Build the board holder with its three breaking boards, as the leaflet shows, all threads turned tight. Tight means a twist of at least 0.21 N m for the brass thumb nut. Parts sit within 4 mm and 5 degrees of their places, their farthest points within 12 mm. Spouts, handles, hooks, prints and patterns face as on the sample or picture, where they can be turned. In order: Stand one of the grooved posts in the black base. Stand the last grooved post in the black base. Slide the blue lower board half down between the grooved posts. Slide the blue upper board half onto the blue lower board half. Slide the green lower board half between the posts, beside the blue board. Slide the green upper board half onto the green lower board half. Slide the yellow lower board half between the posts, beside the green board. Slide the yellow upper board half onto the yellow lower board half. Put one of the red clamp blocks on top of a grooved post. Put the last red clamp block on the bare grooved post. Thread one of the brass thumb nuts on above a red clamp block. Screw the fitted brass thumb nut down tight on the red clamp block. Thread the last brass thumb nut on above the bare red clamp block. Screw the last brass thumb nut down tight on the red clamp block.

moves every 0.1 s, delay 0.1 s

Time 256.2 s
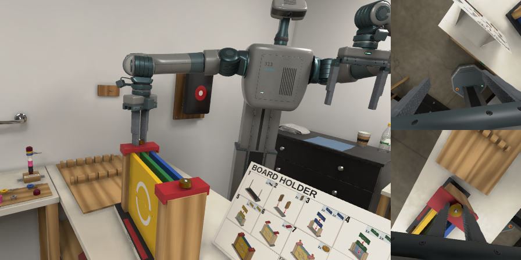C515 R451573457500600500547500588031e429504540 L620521438500600500400500508128e703467451

R501499501500514500500
R501499501500513500500
R501499501500511500500
R501499501500508500500
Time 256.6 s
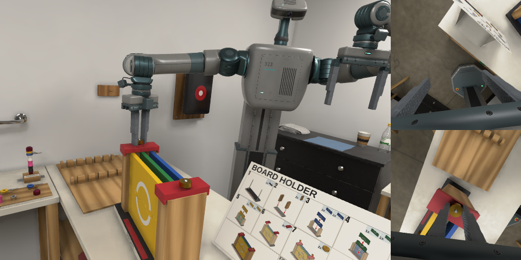C515 R451573457500600500559500581030e429505540 L620521438500600500400500508128e703467451

R502499501499505500500
hold
hold
R501499501500500500500
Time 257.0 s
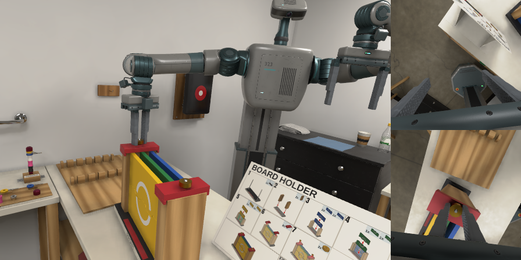C515 R451573457500600500564500577029e429504540 L620521438500600500400500508128e703467451

hold
hold
hold
R501499501500500501513
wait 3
